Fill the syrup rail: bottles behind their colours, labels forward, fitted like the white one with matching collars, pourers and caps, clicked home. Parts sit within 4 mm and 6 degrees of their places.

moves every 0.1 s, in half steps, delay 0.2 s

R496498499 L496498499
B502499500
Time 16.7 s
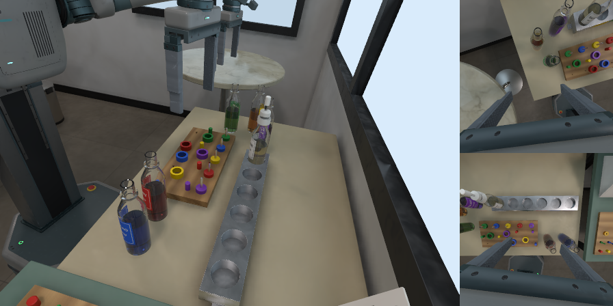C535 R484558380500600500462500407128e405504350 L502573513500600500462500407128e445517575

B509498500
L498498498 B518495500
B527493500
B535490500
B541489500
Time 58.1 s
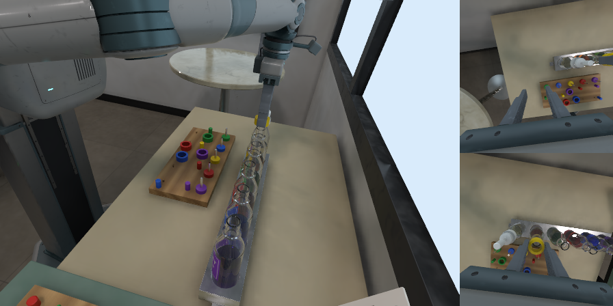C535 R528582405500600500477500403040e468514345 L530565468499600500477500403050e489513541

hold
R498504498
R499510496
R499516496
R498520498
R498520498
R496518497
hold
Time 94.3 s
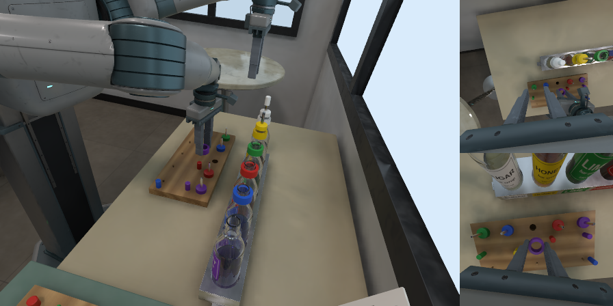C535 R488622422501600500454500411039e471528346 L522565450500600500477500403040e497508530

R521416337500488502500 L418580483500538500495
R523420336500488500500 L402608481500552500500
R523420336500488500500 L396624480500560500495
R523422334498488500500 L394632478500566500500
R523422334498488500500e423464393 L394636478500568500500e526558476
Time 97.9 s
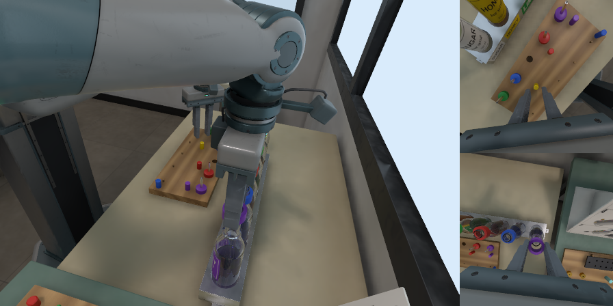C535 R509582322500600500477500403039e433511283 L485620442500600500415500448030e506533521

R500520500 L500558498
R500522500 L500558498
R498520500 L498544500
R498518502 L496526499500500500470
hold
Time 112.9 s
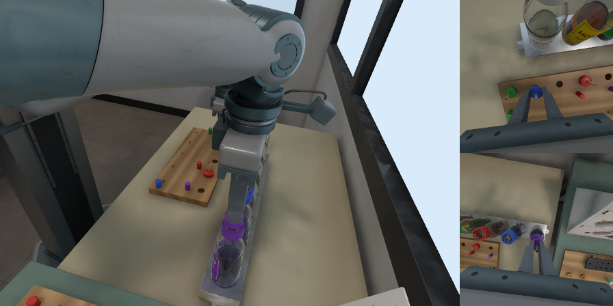C535 R509583323501600500477500403012e433511283 L502623441500600500477500403031e505533523

R496500497e500494502 L511404344
R496478499 L511412336
R496454499 L509414333
R494410499 L505416333
R486376498500500498510 L503418335
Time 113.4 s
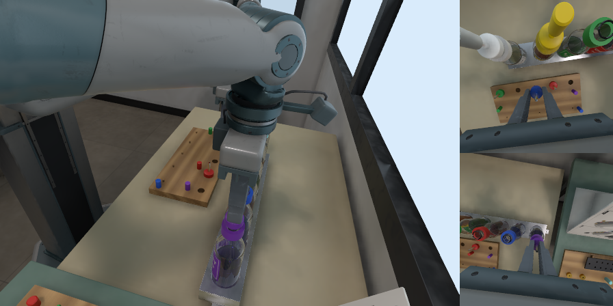C535 R509583322500600500477500403012e434511284 L505603417499600501477500403031e513521499

R463370490 L505420335e496458342
R435384476500500500510 L507420333e485460342
R401422461 L509422333e476464341
R373458446500502502507 L509424331e466470337
R355494440 L510428330e456476336
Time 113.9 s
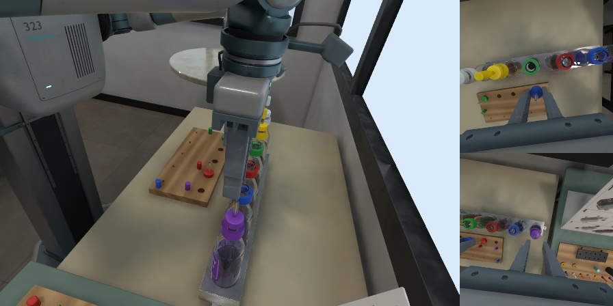C535 R507565321501600500477500403032e429501283 L507589387499600501477500403031e515512468

R350516437 L513438336e448484336
R349530439 L517460359
R357536444 L521486390
R381534456e388534453 L520510432
R410528468 L519522467
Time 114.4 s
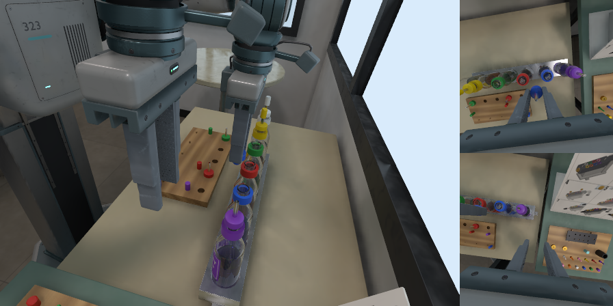C535 R483559310501600500477500403040e405501269 L510575354499600501477501403031e507507437

R444516483 L516522488
L510516500
L506510501
hold
hold
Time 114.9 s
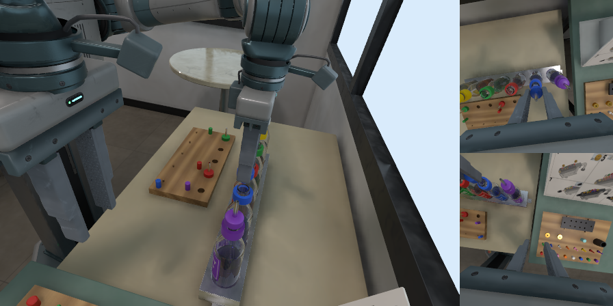C535 R463565302500600500477500403040e389506262 L514577343499600500477500403031e504510428

hold
L497498504
hold
hold
hold
L499498506
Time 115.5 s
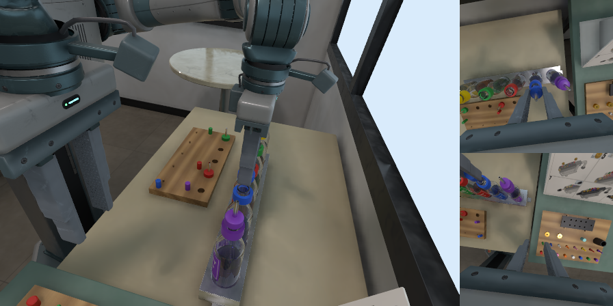C535 R462565301500600500477500403040e388506262 L514578342499600500477500403031e504511427

R499498504 L499498508
hold
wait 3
L497508504
L497520506
L499532506
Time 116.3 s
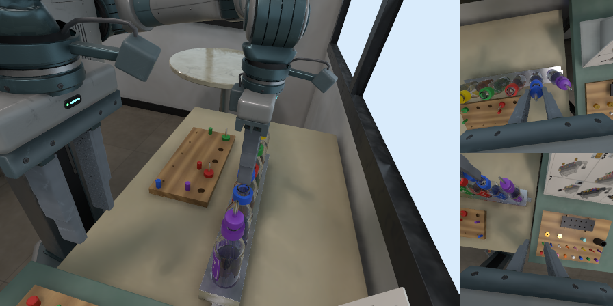C535 R463565302500600500477500403040e389506262 L514578343499600500477500403031e504511428

L499536506
L499534504
L499528504
hold
L497508504500500500510
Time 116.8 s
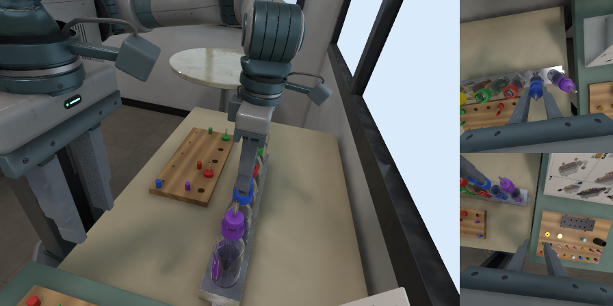C535 R463565302500600500477500403040e389506262 L514583343499600500477500403031e505514428

hold
L497498504
hold
L498492502e495490495
L498482502e495488495
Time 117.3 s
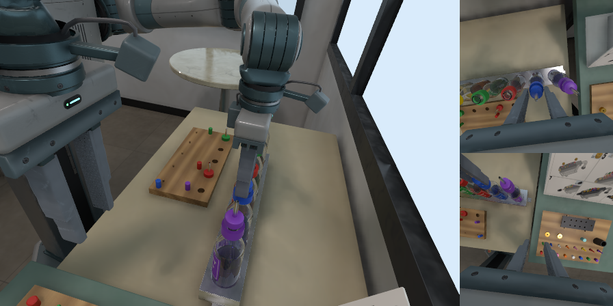C535 R463565302500600500477500403040e389506262 L514586343499600500477500403041e505515429

L500472502
L499472504
L499478504500500500472
hold
L500496502
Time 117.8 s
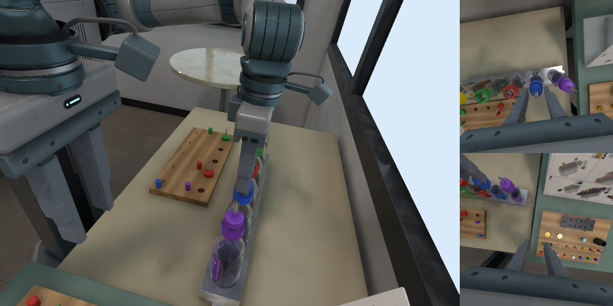C535 R463565302500600500477500403040e389506262 L514583343499600500477500403041e505513428

L498504502
L498514502
L497530504
L499544504
L499544504
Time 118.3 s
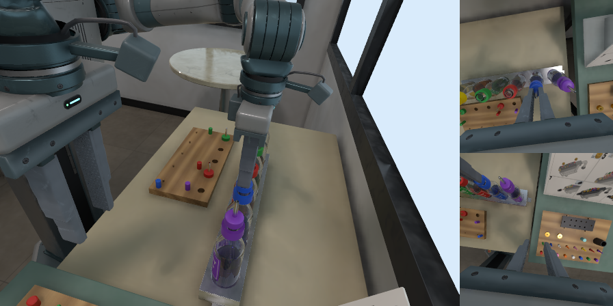C535 R463565302500600500477500403040e389506262 L514583343499600500477500403013e505513428

L499540504500500500500
L499520504
L499498504
L499474504
L499448506e492472497
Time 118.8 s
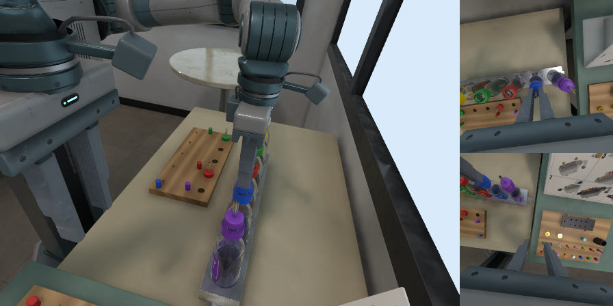C535 R462565302500600500477500403040e389506262 L514583343501600499477500403013e505514428

L497408506e486450500
L494384513e484436502
L484402536
L478442563500500500510
L471500597
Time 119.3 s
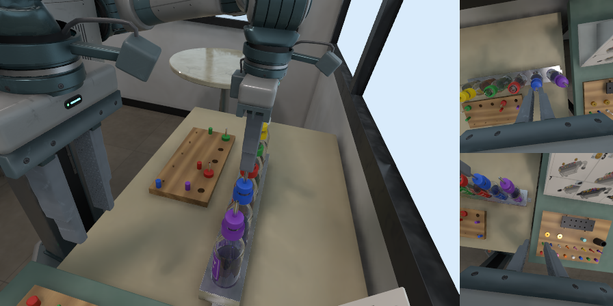C535 R463565302500600500477500403040e389506262 L514570344500600500477500403013e504507429

L466544620500500500509
L459578635e546526622
L455596639500500502511
L453606638502500502500
L453610638502500502504
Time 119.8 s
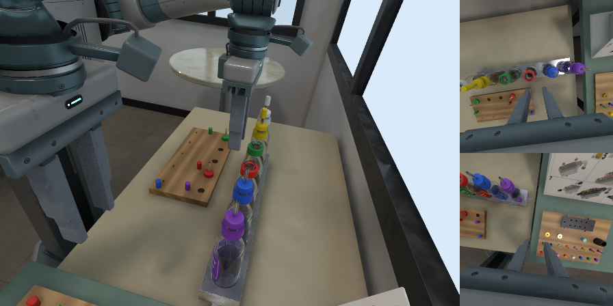C535 R463565302500600500477500403040e389506262 L508573363501600499477500403043e509504446

L455612637
L455614635
L458616631
L459618623e510564597
L466612602
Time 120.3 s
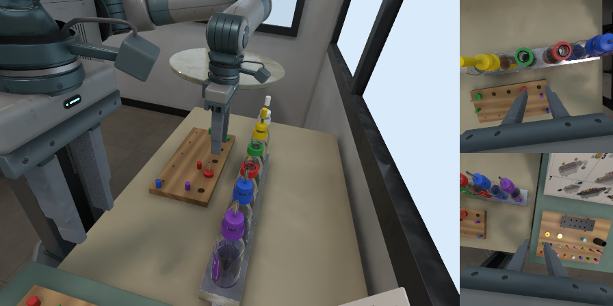C535 R463565302500600500477500403040e388506262 L500593386501600500477500403047e515514470

L474602577
L483580546
L490558523
L495534509
L497520506
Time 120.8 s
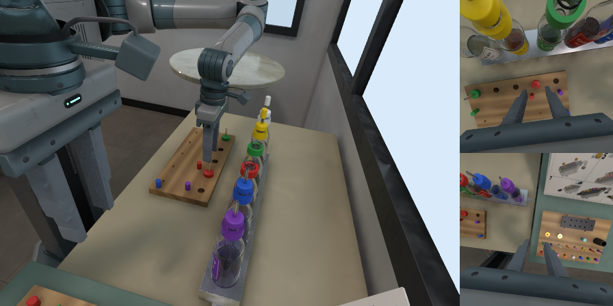C535 R463565302500600500477500403040e388506262 L494614405500600500477500403047e516526484

L497510504
hold
hold
hold
hold
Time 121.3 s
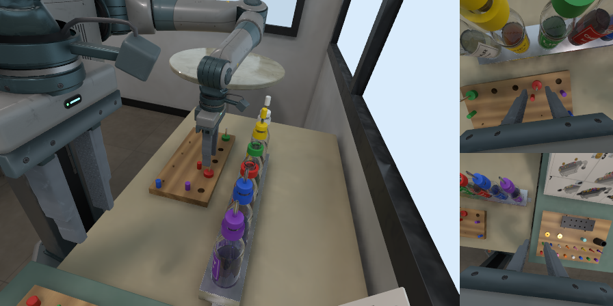C535 R463565302500600500477500403040e388506262 L494619406500600500477500403047e516529485

hold
L498498500
hold
hold
L500498500
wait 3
L500528500
L502558500
L500580500
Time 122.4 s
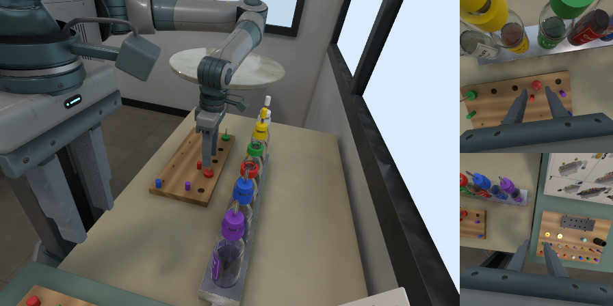C535 R463565302500600500477500403040e388506262 L494619405500600500477500403047e517529484

L502582502
L500560502e500540490
L498536502498500500460e499520492
L498514502498500500460e499506494
L497502504500500500460e500500498
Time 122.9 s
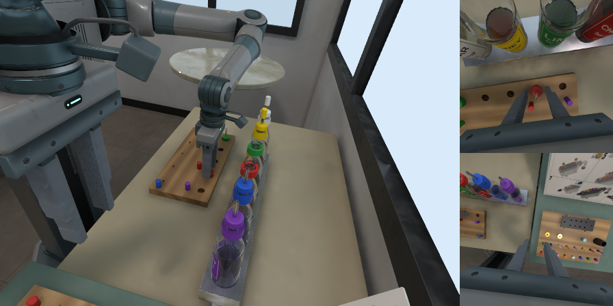C535 R463565302500600500477500403040e388506262 L494632405499600500477500403047e517538483

L499500504500500500490
L500500502500500500490
L500500502500500500490
hold
hold
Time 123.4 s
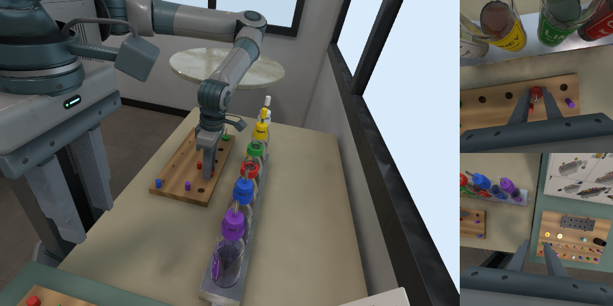C535 R463565302500600500477500403040e388506261 L494633405500600500477500403031e517538483

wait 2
L500478502
L500452502
L503414492
L509388481
L521370455
L535364432e496418447
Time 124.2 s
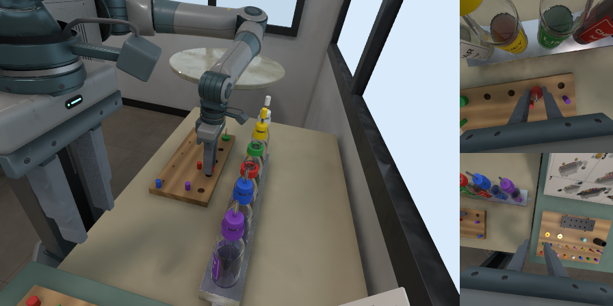C535 R463565302500600500477500403040e388506262 L494626405500600500477500403031e517535483

L544364410e494420430
L550366398e490422418
L553370393
L555372389
L557376389
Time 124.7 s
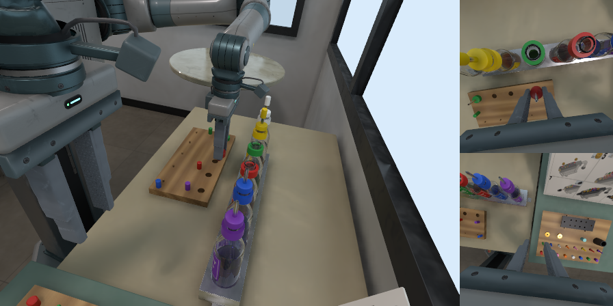C535 R463565302500600500477500403040e388506262 L502600390499600500477500403031e516520474

L557382389
L553404403
L548432420
L536468447
L525498471
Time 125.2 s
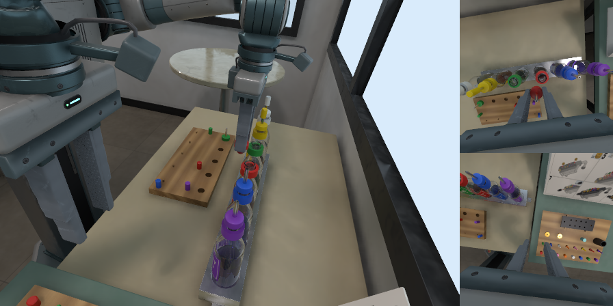C535 R463565301500600500477500403040e388506262 L514578369499600501477500403031e513509455

L516512490
L508514499
hold
hold
hold
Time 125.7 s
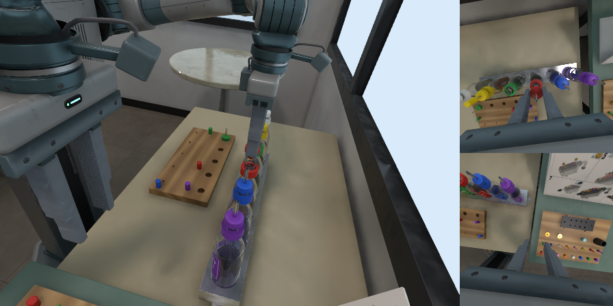C535 R463565302500600500477500403040e389506262 L518577363499600500477500403031e511509448

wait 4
L499498504
hold
hold
L497510504e500504498
L497522504e501508496
L497532504
L498536502
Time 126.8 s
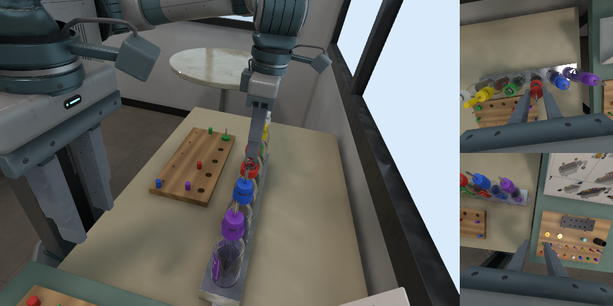C535 R463565302500600500477500403040e388506262 L519578363500600500477500403031e511510449

L499534504
L499528504
L497518504
L498508502500500500510
hold
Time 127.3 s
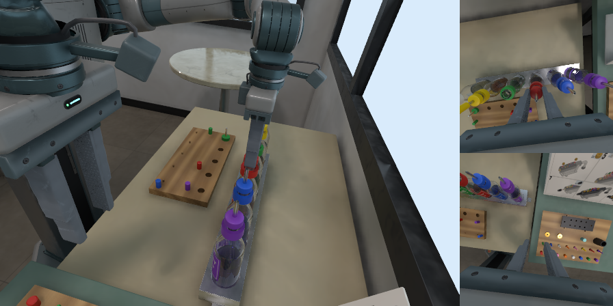C535 R463565302500600500477500403040e388506262 L519585363500600500477500403031e512513449

hold
L499496504
L499492504
L497480504
L497470504
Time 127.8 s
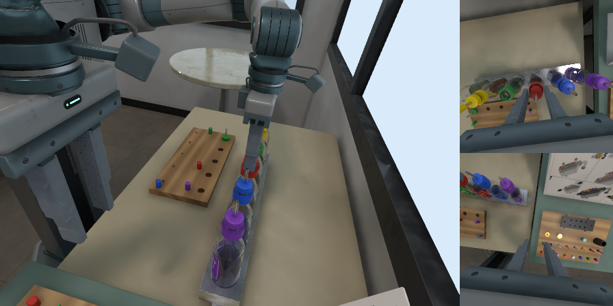C535 R463565302500600500477500403040e388506262 L519586363499600500477500403041e512513448

L498470502
L498478502500500500471
hold
L499498504
L499506504
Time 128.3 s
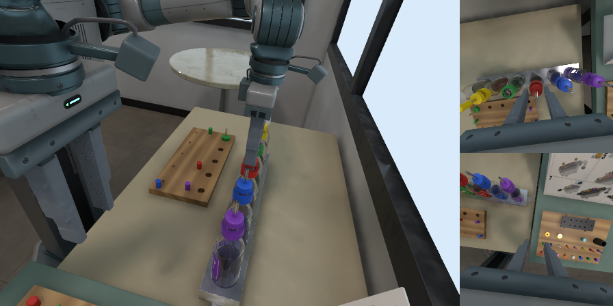C535 R463565302500600500477500403040e388506262 L518582363499600500477500403040e512511448

L499514504
L499530504
R499498506 L499544504
R503494523 L499544504
R511496546 L499540504500500500500
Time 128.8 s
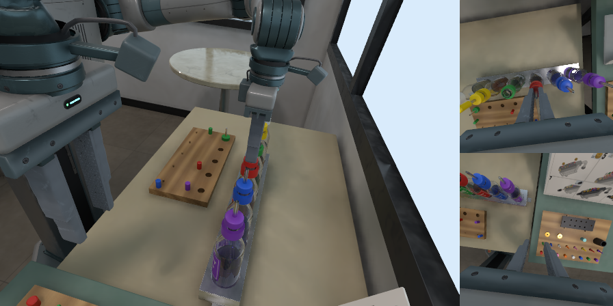C535 R463565302500600500477500403040e388506262 L518583363500600500477500403012e512512448

R524510584 L499520504
R532530620e583484529 L499498504e498494498
R535548645e605486540 L499474504
R533560659500498500497e618488548 L499444504
R530566664e629496558 L497396506
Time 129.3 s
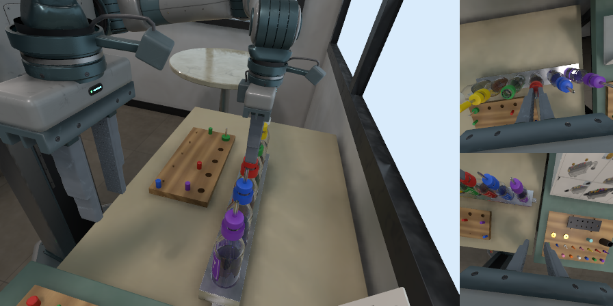C535 R465567312500600500476500403040e396505264 L518583363500600500477500403012e512512448

R527568666502500498500e634504567 L496360516498500500504
R529570666e640510580 L497356548
R531574667502500498495e642518590 L503374587500500500510
R535574667e641524600 L507416628
R535574667e637530612 L510454659500500500508
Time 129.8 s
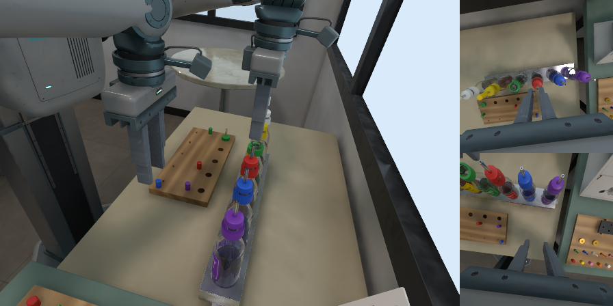C535 R471579342500600499477499403037e420503276 L519565365500600500477500403016e510502450

R535574667e630536619 L510488675
R531574667e622542628 L509508681502500502508
R532574665e615548637 L507520683502500502500
R530576662502500498497e604552641 L507526683
R532578661 L507530681
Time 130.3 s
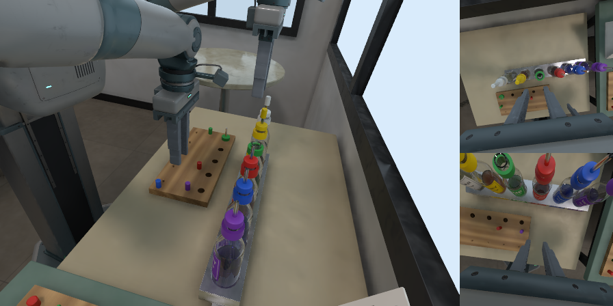C535 R478594375500600499477499403032e447508299 L520555394501600499477499403039e510498478

R531582654 L507530681
R525582631 L506530677
R519578602 L505528669
R511564560 L503526642e451536622
R506548529 L502522609e457528595
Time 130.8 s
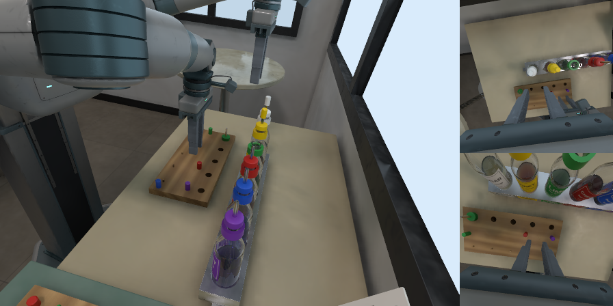C535 R484610405499600500477500403029e465518326 L522561429500600499477499403039e505505512

R500532510 L500512567e474518555
R500520502
hold
R498504498 L497500504
hold
